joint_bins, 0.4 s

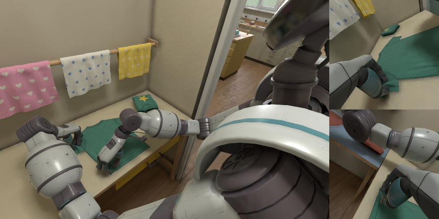R joints 52 12 -53 105 50 -76 -25, 522 197 821, 0 4 -100, 6 100 4, 10, tips 21 42 153, 30 74 154, 6 71 155. L joints 49 21 -6 84 55 -87 -53, 756 251 822, 1 -3 -100, -47 88 -3, 9, tips 21 -42 153, 30 -74 154, 6 -71 155. Torso joints 494. Base. Camera 116 413 1526, 46 -64 -61, -75 -65 12

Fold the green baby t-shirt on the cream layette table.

128 129 128 129 129 128 128 0 128 132 128 128 123 128 128 123 128 129 127 127 128 127 128 128 0 128 123 128 128 132 128 128 133 128 128 128 128 128
